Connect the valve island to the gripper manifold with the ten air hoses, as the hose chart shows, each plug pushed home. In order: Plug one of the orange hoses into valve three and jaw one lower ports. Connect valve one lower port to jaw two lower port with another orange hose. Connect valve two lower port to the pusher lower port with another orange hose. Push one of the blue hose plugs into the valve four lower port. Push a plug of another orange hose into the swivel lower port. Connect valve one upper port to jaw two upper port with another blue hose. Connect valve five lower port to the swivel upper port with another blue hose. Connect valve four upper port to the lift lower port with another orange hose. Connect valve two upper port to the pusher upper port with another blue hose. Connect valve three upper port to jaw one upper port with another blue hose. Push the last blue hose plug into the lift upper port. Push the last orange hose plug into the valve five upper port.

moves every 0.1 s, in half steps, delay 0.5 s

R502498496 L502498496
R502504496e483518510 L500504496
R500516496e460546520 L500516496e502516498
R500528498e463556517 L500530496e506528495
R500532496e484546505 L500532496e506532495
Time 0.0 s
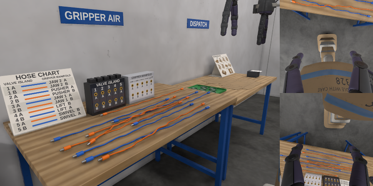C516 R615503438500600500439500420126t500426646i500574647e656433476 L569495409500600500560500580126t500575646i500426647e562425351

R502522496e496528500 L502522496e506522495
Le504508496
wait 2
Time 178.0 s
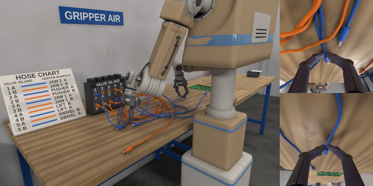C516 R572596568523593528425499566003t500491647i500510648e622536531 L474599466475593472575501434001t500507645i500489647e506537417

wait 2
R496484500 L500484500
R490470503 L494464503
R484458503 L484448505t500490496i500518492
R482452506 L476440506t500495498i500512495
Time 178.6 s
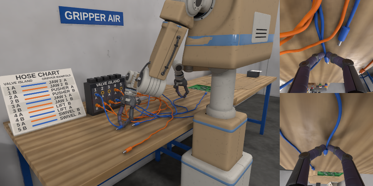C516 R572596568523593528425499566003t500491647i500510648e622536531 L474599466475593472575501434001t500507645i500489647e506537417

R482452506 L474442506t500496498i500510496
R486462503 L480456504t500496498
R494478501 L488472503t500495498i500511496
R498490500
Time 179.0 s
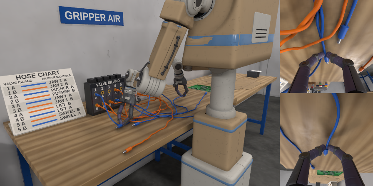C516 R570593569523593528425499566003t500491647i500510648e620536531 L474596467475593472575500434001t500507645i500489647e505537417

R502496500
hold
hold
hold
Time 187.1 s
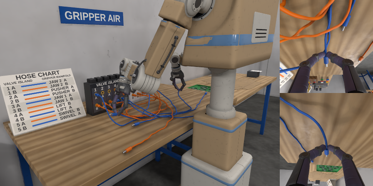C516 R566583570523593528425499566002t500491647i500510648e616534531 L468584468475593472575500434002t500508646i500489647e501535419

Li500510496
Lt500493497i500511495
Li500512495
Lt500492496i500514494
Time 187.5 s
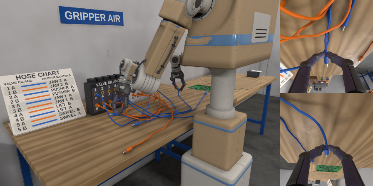C516 R566583570523593528425499566002t500491647i500510648e616534531 L468584468475593472575500434001t500508646i500490647e501535419

Lt500491496i500515494
Lt500490496i500516493
Li500515493
Lt500494498i500510496
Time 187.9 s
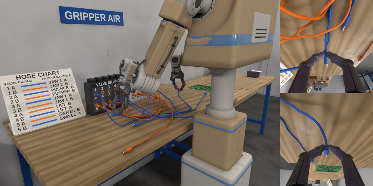C516 R566583570523593528425499566002t500491647i500510648e616534531 L468584468475593472575500434002t500508646i500489647e501535419

hold
hold
Lt500494497
hold
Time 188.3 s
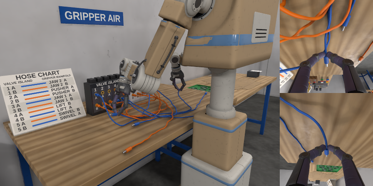C516 R566583570523593528425499566002t500491647i500510648e616534531 L468584468475593472575500434001t500508646i500490647e501535419

hold
Lt500493497i500511495
R498496498 L500494502502500502500i500512495
R483488493505498506500 L496484518509506509500i500511495
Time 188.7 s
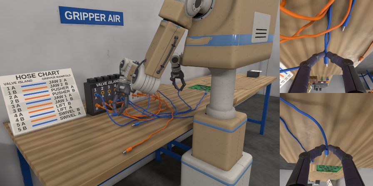C516 R566583570523593528425499566002t500491647i500510648e616534531 L468584468475593472575500434002t500508646i500489647e501535419

R467478491507490507500 L493472533514516517500
R457472490504472502500 L494468539511532513500
R451470488500458496500 L492468539503548508500i500512495
R453472490495452494500 L491472537494556499500t500492496i500513494
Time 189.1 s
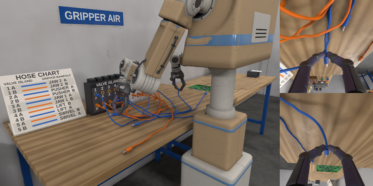C516 R566583570523593528425499566002t500491647i500510648e616534531 L468584468475593472575500434002t500508646i500489647e501535419

R457474490496448496500 L491474535489558493500t500491496i500514494
R463476491498448498500 L493476531487556491500t500490495i500516493
R467478491500448500500 L495476529489556491500t500489495i500517492
R469478493500448500500 L495476529493556495500t500488495i500518492
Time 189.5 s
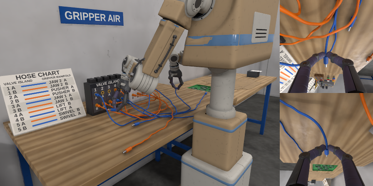C516 R560580569518593533418496558002t500491647i500510648e613533531 L466580475464592482566511425002t500508646i500490647e499534418

R469480493500450500500 L494478527498554498500t500487494i500519491
R467478493500450500500 L494478527500556500500i500520490
R465478493500448500500 L492478527500556500500t500486493i500521490
R465478493500448500500 L493480529500556500500
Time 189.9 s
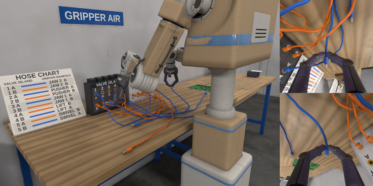C516 R550575567508593535403500524002t500491647i500510648e608531530 L464575483462592492530504405001t500508646i500490647e500534422

R461480495500450500500 L489480531500556500500
R456482500500450500500 L487482533500556502500
R452488506498452500500 L483486538500554502500t500487494i500519491
R449498515498460500500 L476496544500548500500t500492496i500513494
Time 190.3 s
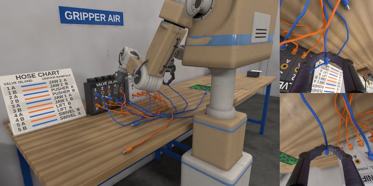C516 R542571566495593536401500486003t500491647i500510648e606531529 L462570489464593504488500401001t500508646i500490647e504535424

R452508522500472502500 L472504547502538500500t500494497i500510496
R466512525500486502500 L473510537502522500500
R484512520500496502500 L480512524
R495506509 L491506509
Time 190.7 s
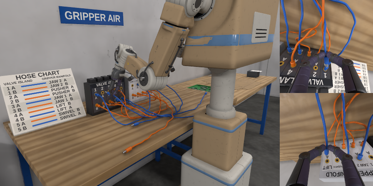C516 R533567565482593532414500450003t500491647i500510648e602529529 L460567496469593518449500414000t500507646i500490647e509535430

hold
L502496498
R504496500500500500500 L502496500
hold
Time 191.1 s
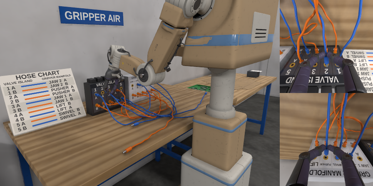C516 R522569569476593526427500432003t500491647i500510648e597522536 L454568506476593527427501431001t500508646i500490647e507532438

hold
hold
hold
hold
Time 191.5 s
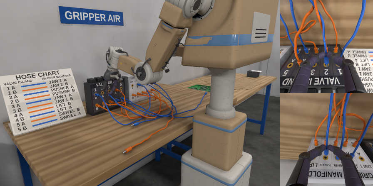C516 R521570570475593527427500432003t500491647i500510648e597521538 L453569507476593527427501432001t500508646i500490647e505531438

R496498504 L497512508
R493500511 L492524517
R491500515 L490518517
R493498511 L491502511498502498500
R495494509500500500500 L491488509489502491500
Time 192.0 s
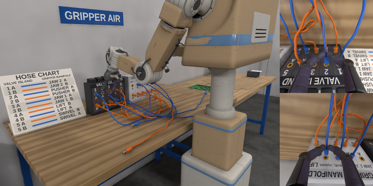C516 R521570571475593527427500432003t500491647i500510648e597521538 L453569508476593527427501431001t500508646i500490647e505531438

R496494504498500498500 L493480507480504484500t500493497
R498494502 L496482504487502487500
L498488504495502494500
hold
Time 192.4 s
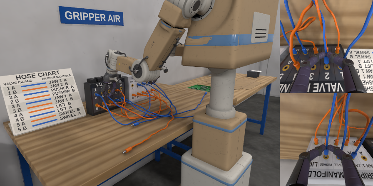C516 R519570573476593527427500432003t500491647i500510648e596518540 L451574511476593526427501431001t500508646i500490647e503529439

hold
L504494496
L509496491500500500500
R502498500 L511498489
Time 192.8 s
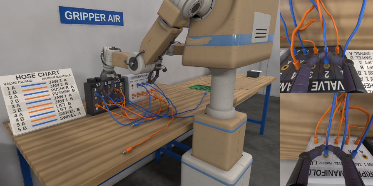C516 R518570574477594525427500432003t500491647i500510648e594516541 L450572511485597517426500433001t500508646i500490647e498522447

L511498489
hold
Rt500509496i500487494
Rt500508497i500488495 L504498498
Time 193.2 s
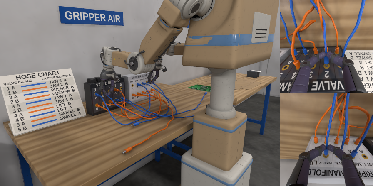C516 R518570574477594526427500432003t500491647i500510648e594516541 L450571511485597517426500433001t500508646i500490647e498522447

hold
hold
Rt500509496i500486494
Rt500510495i500485493
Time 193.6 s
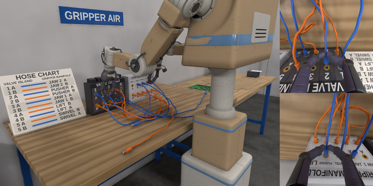C516 R518570574477594526427500432003t500491647i500510648e594516541 L451572509485597517426501433001t500508646i500490647e500523446

Rt500511495i500484493
Rt500508497i500488495
hold
R502496500
R500494502t500509496 L498496502
R497494506498500498500t500510496i500486494 L494496505
R493494509t500509496i500487494 L494496505
R491494511t500508497i500488495 L495496507
R495496509 L495494507496500496500
R495494509 L497490508491498491500
R493494509 L499488508489498491500
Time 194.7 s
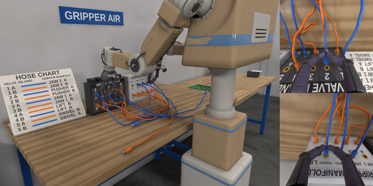C516 R518570574477594525427500432003t500491647i500510648e594516541 L451572510486597517425500433001t500508646i500490647e500523446

R491494511
R489492513 L498494504498500498500
R489494513 L498496502
hold
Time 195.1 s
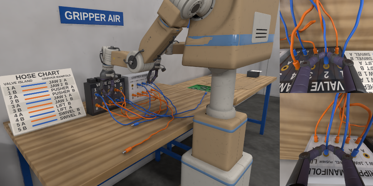C516 R517570576478594524427500432003t500491647i500510648e591513542 L449572511488598514426500433001t500508646i500490647e497520448

R496496504
R500496500
R502496498
R506496495
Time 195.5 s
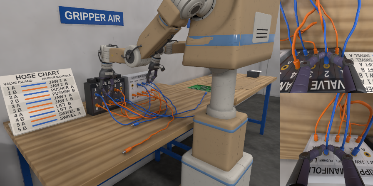C516 R516570577478595524427501432003t500491647i500510648e590510542 L449571511491599510426500433001t500508646i500490647e494515452

R507494493
R509496491
Lt500492497i500511495
Lt500491496i500513494
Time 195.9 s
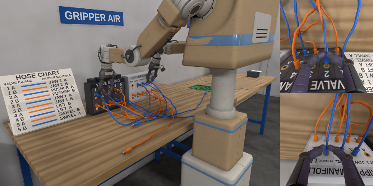C516 R516570577478594524427500432003t500491647i500510648e590511542 L449571511492599510426500433001t500508646i500490647e494515452

Rt500509496i500486494
Rt500510495i500485493 Lt500490495i500515493
Rt500511495i500484493 Lt500489495i500516492
Rt500512495i500482492 L497490506498498498500t500488494i500518491
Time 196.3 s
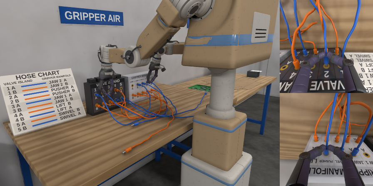C516 R516570576477594525427500432003t500491647i500510648e592513542 L449571511492599509426500433001t500508646i500490647e495515451

Rt500513494i500481491 L493488511493498495500t500487494i500519491
Ri500480491 L491486513495498494500i500520490
Rt500514493i500479490 L491488513t500486493
Rt500515493i500478489 L491492511
Ri500477488 L489492513t500490495i500515493
L487490515
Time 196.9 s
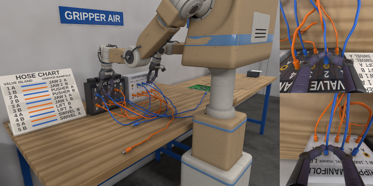C516 R517570576477594525427500432002t500491647i500510648e592513542 L449571511493599508426500432000t500508646i500491647e494514452

Rt500516492 L486490517t500488495i500518492
L484490518504500504500
L484490520t500487494i500520490
L486492517
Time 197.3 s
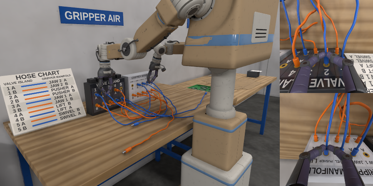C516 R517569576477594525427500432002t500491647i500510648e592513542 L448570513496600505427500432000t500507646i500491647e491507456

L487492515
L493494511
L497494506t500489495i500517492
R504498496 L498494504t500490495i500515493
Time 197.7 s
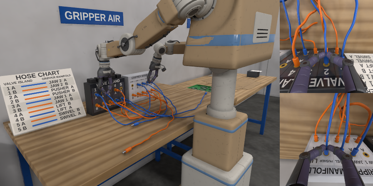C516 R517569576477594525426500432002t500491647i500510648e592513542 L448570513497600503427500432000t500507646i500490647e489503458

L500494502t500494497i500509496
Rt500513494i500481491 L502494500
Rt500508496i500488495
Ri500489495
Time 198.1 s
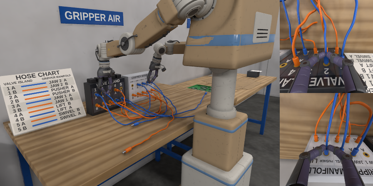C516 R517569576477594525426500432002t500491647i500510648e592513542 L448570513496600504427500432000t500507646i500491647e490503457

hold
Ri500488495
Rt500509496i500487494
Rt500510496i500486494 L504494500500500500500
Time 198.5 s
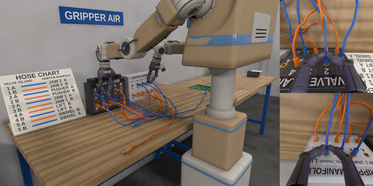C516 R517570576477594525427500432002t500491647i500510648e592513542 L448570513496600505427500432000t500507646i500490647e491508456

Rt500511495i500484493 L504496502
Rt500512495i500483492 L501496506
Rt500509496i500487494 L497496508t500494498
L493494511
Rt500510496i500486494 L491492513
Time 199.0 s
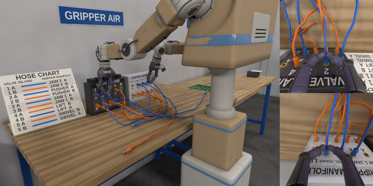C516 R517570576477594525427500432002t500491647i500510648e592513542 L448570513496600505427500432000t500507646i500490647e491508455

Rt500511495i500484493 L487492515
Rt500512494i500483492 L486492517
Rt500513494i500482491 L486492517
Rt500514493i500481490 L488494517
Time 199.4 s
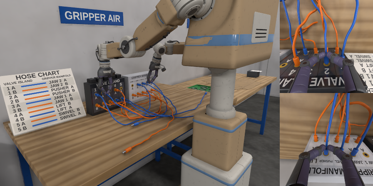C516 R517569576477594525427500432002t500490647i500510648e592513542 L448570513496600504427500432001t500508646i500491647e490506456

Ri500479490 L491494513
Rt500515493i500478489 L495494511
R500498500500500500500 L498500502500500500500
R500498500
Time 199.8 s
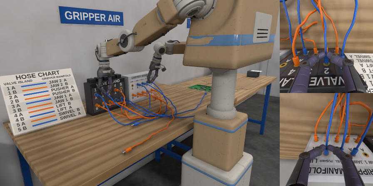C516 R517569576477594525427500432002t500491647i500510648e592513542 L448570513497600502427500432001t500508646i500490647e489500459

Rt500514493i500480490 L498498504500500500500
Rt500509496i500486494 Lt500493497i500511496
Rt500508497i500489495 Lt500492496i500512495
Lt500491496i500514494
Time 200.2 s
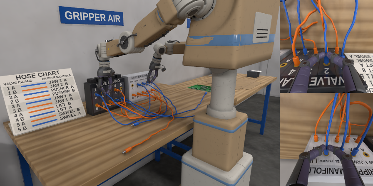C516 R517569576477594525426500432002t500491647i500509648e592513542 L448570513497600503427500432001t500508646i500490647e489502458

L500498502
L504496502t500489495i500516493
L506494497i500517492
L508492495t500488495i500518492
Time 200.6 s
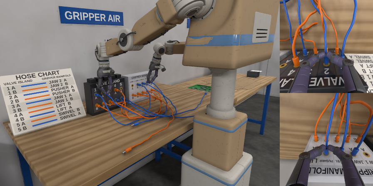C516 R517569576477594525426500432002t500491647i500510648e592513542 L448570513498600501427499432001t500508646i500490647e488499459

L506494497t500492497i500512495
L502496502t500494498i500508497
L499494506
L495494509
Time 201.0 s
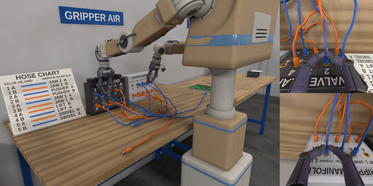C516 R516570576477594525426500432002t500491647i500510648e592513542 L448570513498600501427499432000t500507646i500491646e489501459

L493492513i500509496
L489490515504500502500t500492497i500510496
L487490513t500491496i500512495
Rt500508496i500488495 Le507484513
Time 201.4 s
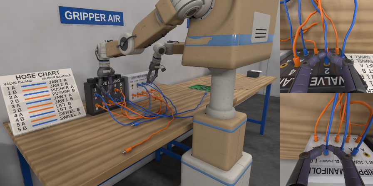C516 R516570576477594525426500432002t500491647i500510648e592513542 L448570513498600501427499432000t500508646i500491646e489503458

Rt500509496i500486494 L489492511t500490495i500515493
Rt500508496i500488495 L495498507
Lt500489495i500517492
Lt500488494i500518491
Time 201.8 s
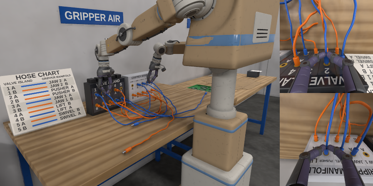C516 R517569576477594525426500432002t500491647i500510648e592513542 L448570513499600500427500432000t500508646i500491647e488494461

Rt500508497 Lt500487494i500519491
hold
hold
L498494502
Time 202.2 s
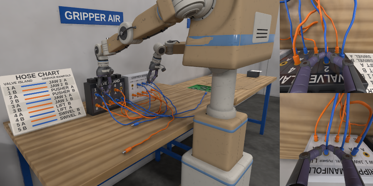C516 R517569576477594525426500432002t500491647i500510648e592513542 L447569514499600501427500432000t500507646i500491647e489492463

L505492493
L509492491
L511494491i500519490
L511496491t500489495
L511498489t500491496i500514493
Lt500490495i500517492
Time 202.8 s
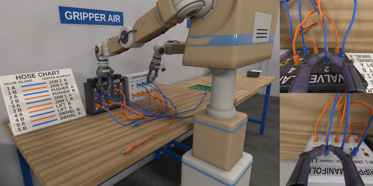C516 R516570576477594525426500432002t500491647i500510648e592513542 L447569514499600501427500432000t500507646i500491647e490496462

Lt500489494i500518491
hold
hold
hold
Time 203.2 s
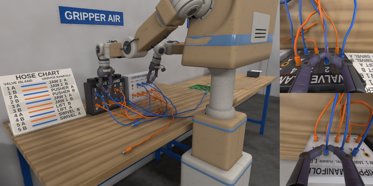C516 R516570576477594525427500432002t500491647i500510648e592513542 L448569513498600502427500432000t500504645i500494646e493506458

L504496496
L505494493
hold
L503496494
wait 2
R502494500 L506492495502500502500i500517491
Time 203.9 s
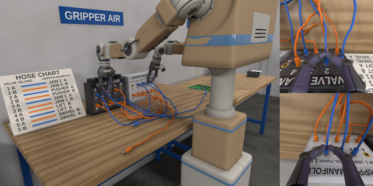C516 R516570576477594525426500432002t500491647i500510648e592513542 L449569512498600502427500432000t500504645i500493646e493508457

R502488500t500504497i500493496 L507484491502500504500t500495497i500511494
R505474493t500496499i500502498 L511472487504500504500t500507499i500497498
R515462487t500490499i500509499 L514466483505498506500t500516501i500487501
R542466474498508500500t500487501i500512501 L531468467509486507500t500516501i500485501
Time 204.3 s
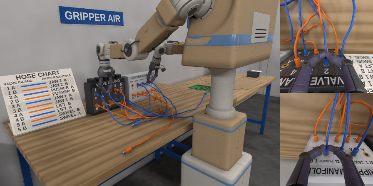C516 R516570576477594525426500432002t500491647i500510648e592513542 L449569512498600502427500432000t500504645i500493646e494509457

R570474472496516500500 L548474451513472509500
R598486491494526499500 L555488445515462509500
R616498514492536499500 L557500447517454507500t500501500i500498500
R623512529490544497500 L554512453516450503500
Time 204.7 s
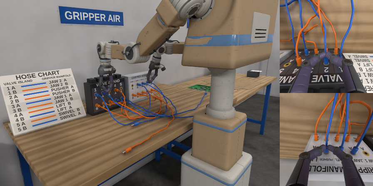C516 R516567576477594525426500432000t500492645i500508646e592513542 L450566511496600504427500432000t500506645i500493645e495513455

R624518533488550497500 L548518459512450499500t500499500i500501500
R620526533488554497500 L541522462508450495500
R615532532488554497500 L539524464505450491500
R613534530488554497500 L537526466505450491500t500499500i500501500
